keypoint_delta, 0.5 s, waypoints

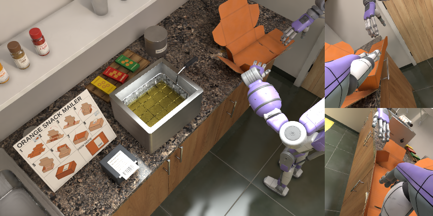R 681 1210 1233, -7 100 -1, -89 -7 -45, 96, tips 15 -12 123, 21 106 124, 4 107 125, -13 107 121. L 438 1225 965, 7 99 14, -43 16 -89, 28, tips 56 -104 74, 27 -143 97, 5 -150 107, -18 -145 97. Base. Camera 2234, 0 83 55, 100 1 0

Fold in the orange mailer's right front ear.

R602552463484509471469485520t500500500i500500500m500500500r500501500 L518452628482498478501506479t500500500m500497496 B500500500
